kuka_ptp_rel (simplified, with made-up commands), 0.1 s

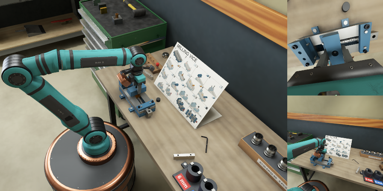R joints 12 -31 129 0 82 168, 335 -58 914, -1 0 -100, -1 -100 0, 40. Camera -142 -941 1842, 36 62 -70, 87 -50 1

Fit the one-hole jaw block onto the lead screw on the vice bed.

PTP_REL {A1 0.05, A2 0.04, A3 0.47, A4 0.00, A5 -0.52, A6 -0.05}
GRIP(29.8)
